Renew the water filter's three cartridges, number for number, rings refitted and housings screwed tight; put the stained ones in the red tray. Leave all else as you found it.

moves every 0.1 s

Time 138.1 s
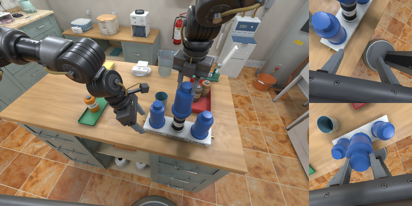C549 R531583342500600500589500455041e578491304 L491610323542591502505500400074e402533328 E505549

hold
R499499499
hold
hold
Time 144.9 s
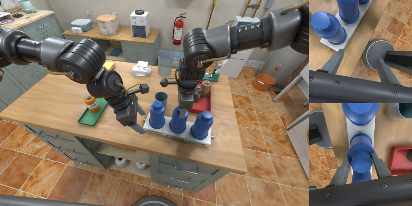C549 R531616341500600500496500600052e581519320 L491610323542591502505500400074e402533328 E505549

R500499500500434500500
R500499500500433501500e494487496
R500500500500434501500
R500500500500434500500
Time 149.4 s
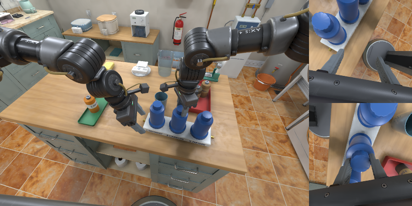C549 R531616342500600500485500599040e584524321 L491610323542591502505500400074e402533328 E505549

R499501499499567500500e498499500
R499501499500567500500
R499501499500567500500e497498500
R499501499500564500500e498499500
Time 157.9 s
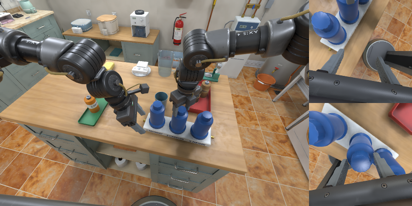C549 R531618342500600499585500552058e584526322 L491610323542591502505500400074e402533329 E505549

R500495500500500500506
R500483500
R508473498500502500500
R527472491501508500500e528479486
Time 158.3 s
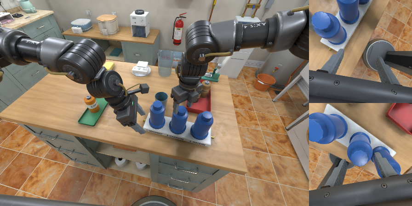C549 R533611341500600500586500550064e585522320 L491610323542591502505500400074e403533328 E505549

R547479485501513500500e543475479
R561489481500517500500e555480474
R559502482500516500495e552494477
R543519487500512500500e538512488
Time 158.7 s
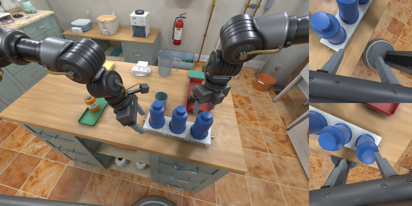C548 R553608335500600501595500532062e603515312 L491610323542591502505500400074e402533329 E505549

R522528494500506500500e519520499
R507527498499503500500e506517504
R500519500499501500471e499513505
hold
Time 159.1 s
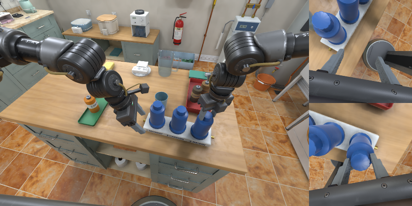C549 R557617334500600500596500528041e609522312 L491610323542591502505500400074e403533328 E505549

hold
hold
R500501499500494500500
R500501499500480500500
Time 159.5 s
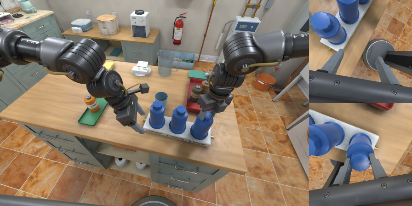C549 R557617334500600500595500532040e608522312 L491610323542591502505500400074e402533328 E505549

R500501499500463500500
R500501499500446500500
R500501499500436500500e496493499
R500501499500432500500
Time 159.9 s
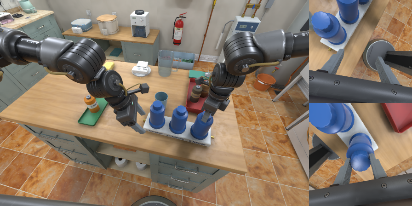C549 R557617334500600500553500585040e608521312 L491610323542591502505500400074e402533328 E505549

R499501499500431500500
R499501498500432500500e496493499
R499501498500432500500
R499501498500431500500
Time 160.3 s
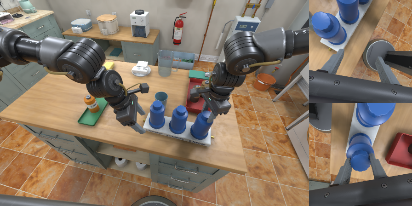C549 R557616335500600500467500594040e606517311 L491610323542591502505500400074e402533328 E505549

R499501498500432499500e495493500
R499501498500431499500
R500501497500431499500e494491499
R500501497500431500500
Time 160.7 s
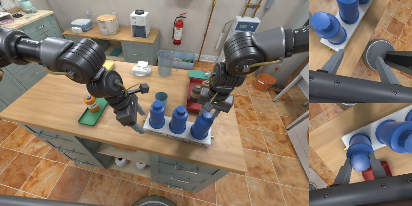C549 R557616335500600500406500533040e605515311 L491610323542591502505500400074e402533328 E505549

R500501497500432499500e494491499
R500501497500432499500e498499501
R500501497500431499500
R500501497500431499500
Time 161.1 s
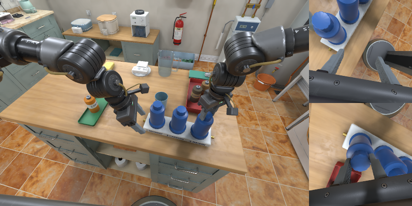C549 R557616335499600500415500448040e604514311 L491610323542591502505500400074e402533328 E505549

R500501497500432499500
R501501497500431499500e500502501
R501501498500432499500
R501501498500432499500
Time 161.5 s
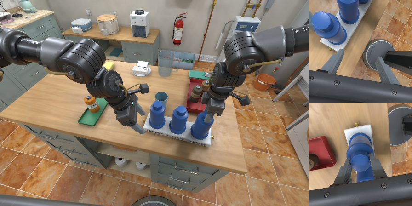C549 R557616334499600500487500401040e604514311 L491610323542591502505500400074e402533328 E505549

R501501498501431499500
R501501498501432499500e500500500
R501501498501435499500e503505501
R501501498501444500500
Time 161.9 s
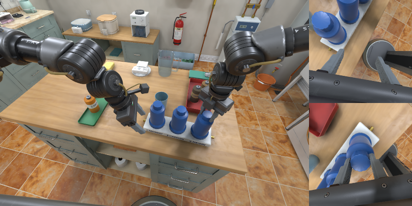C549 R557616334500600500567500426040e604513311 L491610323542591502505500400074e403533328 E505549

R501501498501458500500
R501501499501477500500
R501501499500490500500
hold
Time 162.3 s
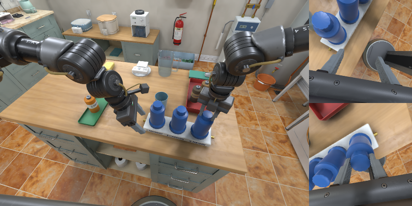C549 R557616334500600500585500447040e604513311 L491610323542591502505500400074e403533328 E505549

hold
R501500500
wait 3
R501500500500500500512
hold
hold
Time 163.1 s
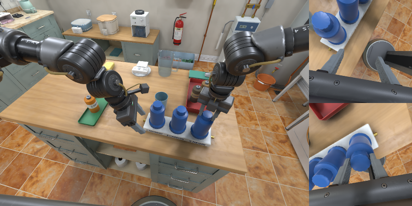C549 R557616334500600500585500448050e604514311 L491610323542591502505500400074e403533328 E505549

hold
hold
R499500499500509500500
R499500499500524500500
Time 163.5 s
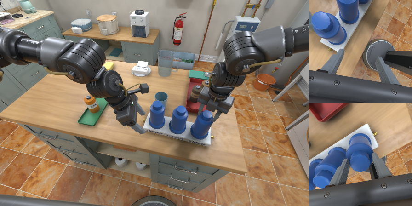C549 R557616334500600500581500442052e604514311 L491610323542591502505500400074e402533328 E505549

R500501499500542500500
R500501499500556500500
R500501499501564500500e504506501
R500500500501566500500
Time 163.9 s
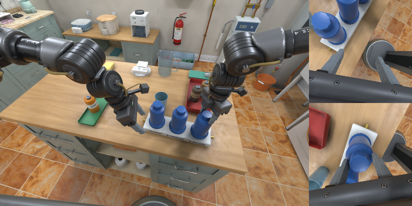C549 R557616334500600500521500402052e605516311 L491610323542591502505500400074e402533328 E505549

R500500500500567500500
R500500500500567501500e504505500
R500500500500567501500
R500500500500567500500
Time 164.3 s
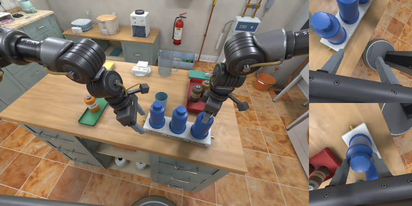C549 R557616334500600500438500421052e607518312 L491610323542591502505500400074e402533328 E505549

R500500500500567500500
R500500500500567500500
R500500500500567500500e503506501
R500500499500567500500
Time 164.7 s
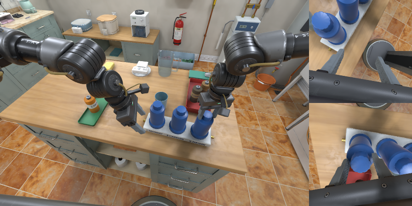C549 R557617334500600500400500499052e608522312 L491610323542591502505500400074e402533328 E505549

R500500499500566500500
R500500500500567500500e502506501
R500500500500567500500
R500500500500567500500
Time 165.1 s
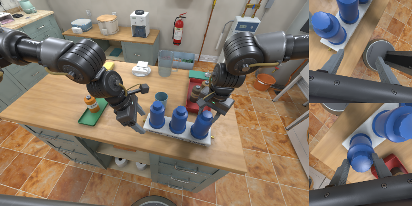C549 R557617334500600500435500576052e609524313 L491610323542591502505500400074e402534328 E505549

R500500500500567500500e500496499
R500500500500567500500e497493499
R500500500500567500500
R499500499500568500500
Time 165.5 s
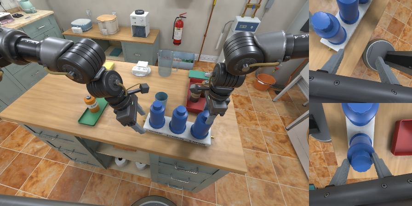C548 R557616334500600500518499598052e609523313 L491610323542591502505500400074e402533329 E505549

R500500500500568501500e502507501
R500500500500567501500e499496499
R501500500500561500500e498492499
R500500499500552500478
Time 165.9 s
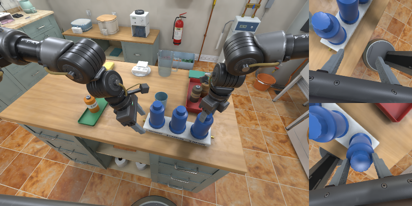C549 R557617334500600500585500552052e609523312 L491610323542591502505500400074e402533328 E505549

R500500499500535500500
R500500500500518500500
hold
hold
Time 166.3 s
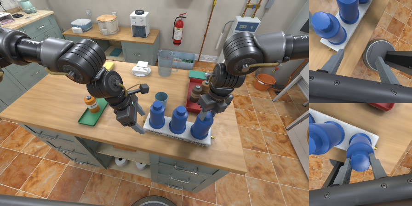C549 R557617334500600501595499531041e609524313 L491610323542591502505500400074e402534328 E505549

R500500500500490500500
R500500500500475500500e499495499
R500500499500458500500
R499500499500444500500
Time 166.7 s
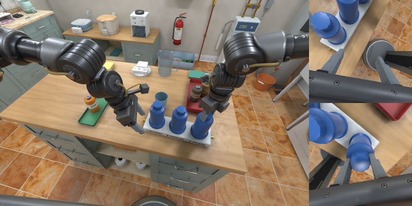C549 R557617334500600501577499563041e609523312 L491610323542591502505500400074e402534329 E505549

R499500499499436500500e497493499
R499500499500432500500
R499500499500432499500
R499500499500433499500e496492499
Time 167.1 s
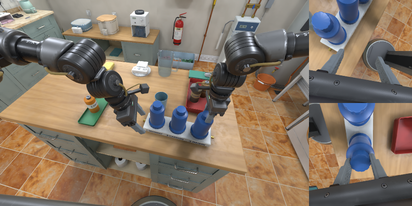C549 R557616334499600501500499600041e608521312 L491610323542591502505500400074e402533328 E505549

R499500498500433499500
R499500498500433499500
R499500498500432499500e494492500
R499500497500432499500
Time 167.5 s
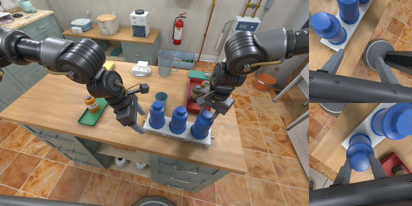C549 R557616335499600500422499563041e607518311 L491610323542591502505500400074e402533328 E505549

R499500497500432499500
R499500497500432499500e494492499
R500500497500432499500
R500500497500432499500
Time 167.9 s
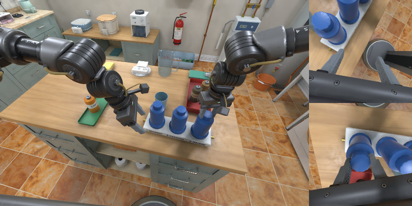C549 R557616335499600500402499479041e605515311 L491610323542591502505500400074e402533328 E505549

R500500497501432499500e494492499
R501500497501433499500e497496500
R501500497501432499500e501501500
R501500497501432499500
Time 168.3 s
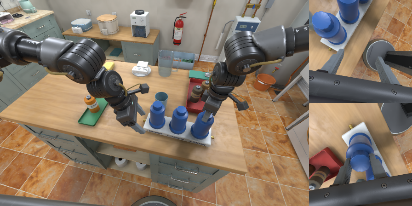C549 R557616334499600500455500411041e605513310 L491610323542591502505500400074e403533328 E505549

R502500498501433499500
R502500498501433499500
R502500498501432499500e502500500
R502500498501433500500
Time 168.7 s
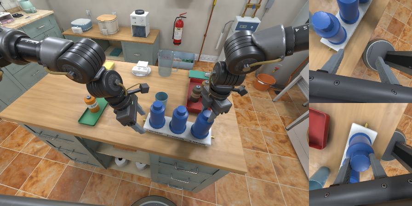C549 R557616334500600499541499409041e604513311 L491610323542591502505500400074e403533328 E505549

R502500499501438500500
R501500499501448500500
R501500499501464500500
R501500499501482500500
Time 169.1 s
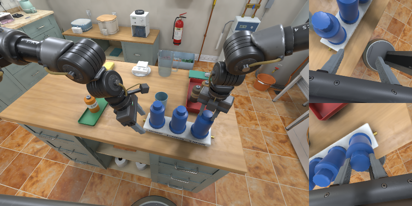C549 R557616334500600499586499449041e603512311 L491610323542591502505500400074e402533328 E505549

hold
hold
R501500499501500500511
hold
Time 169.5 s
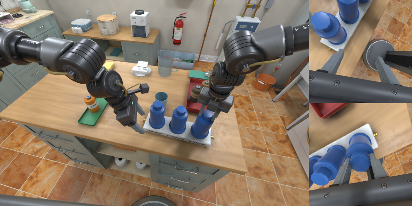C549 R557616334500600499587499451049e603512311 L491610323542591502505500400074e402533328 E505549

hold
hold
hold
R500500501500510500500
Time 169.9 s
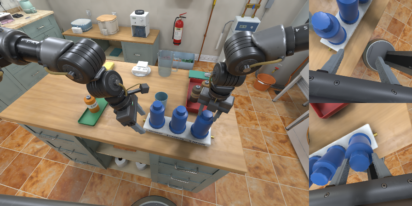C549 R557616334500600500587500450052e603512311 L491610323542591502505500400074e402533328 E505549

R500500501500525500500
R500500500500543500500
R500500499501556500500e504506501
R500500499500564500500
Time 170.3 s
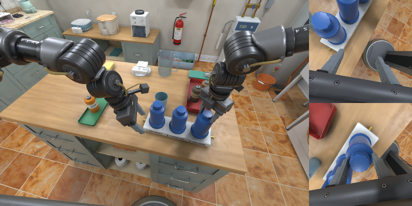C549 R557616334501600500545500411052e604514311 L491610323542591502505500400074e402533328 E505549

R500500500500567500500e503505501
R500500500500567501500
R500500500500567500500
R500500500500567500500e504506501
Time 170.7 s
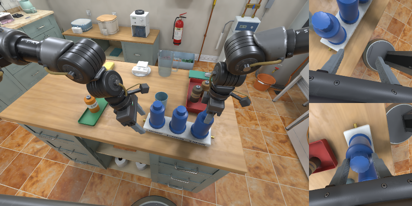C549 R557616334500600500459500409052e606517311 L491610323542591502505500400074e402533328 E505549

R500499500500567500500
R500499500500568500500
R500500500500568500500
R500500500500568500500e502506501
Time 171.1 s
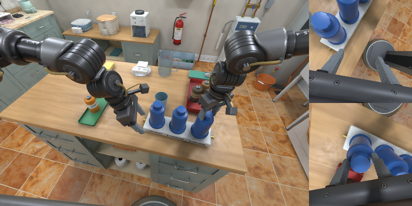C549 R557616334500600500403500474052e608520312 L491610323542591502505500400074e402533329 E505549

R500500500500568500500
R500500500500567500500
R500500500500568500500e502506501
R500500500500567500500
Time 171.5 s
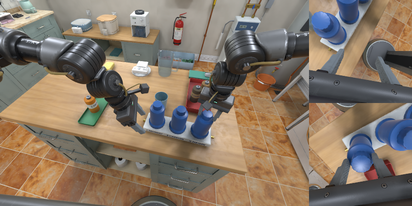C549 R557616334500600500419500559052e609522312 L491610323542591502505500400074e402533328 E505549

R500499500500568500500
R500500500500568500500
R501500500499568500500e497497500
R500500500500568500500e497492499
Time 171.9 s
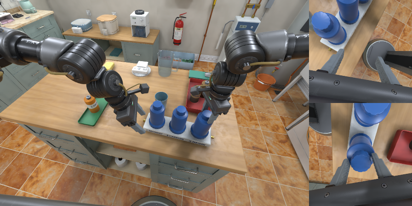C549 R557616334500600500496500600052e610524312 L491610323542591502505500400074e402533328 E505549

R500499500500566500500
R499500499500567500500
R500500500499567500500e502506501
R501500500499562500500
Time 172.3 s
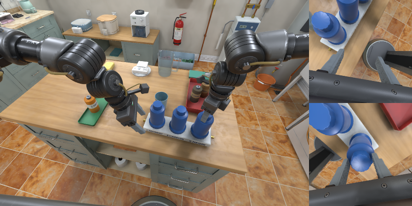C549 R557615334500600500574500567052e610524312 L491610323542591502505500400074e402533329 E505549

R501500500500552500478e499495499
R500500500500536500500e497491499
R499499500500518500500
hold
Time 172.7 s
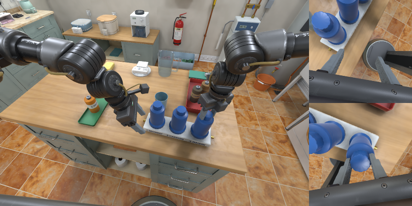C548 R557616335500600500595500531041e609522312 L491610323542591502505500400074e403534329 E505549

hold
R501499500500490500500
R500499500500475500500
R500499500500457500500
